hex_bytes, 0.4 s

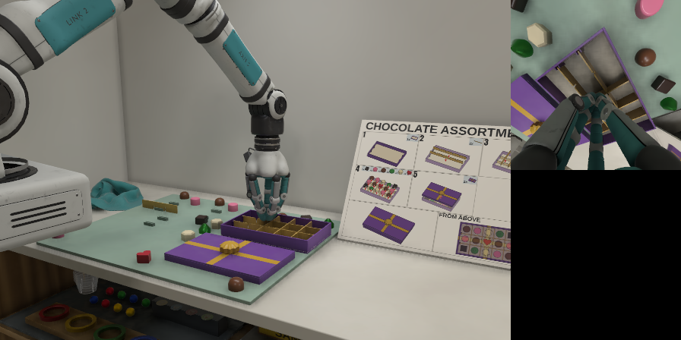R 21 340 1087, -2 100 -4, 89 0 -46, 6, tips 0 -10 149, 8 -2 151, 6 9 149, -5 9 149, -8 -2 151. Base. Camera 401, 0 21 98, 100 1 0

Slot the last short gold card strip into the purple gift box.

7FE80979280578183CFFF8007EF7F480D8097FE80080080080F7FD7FF7EF809802800800800
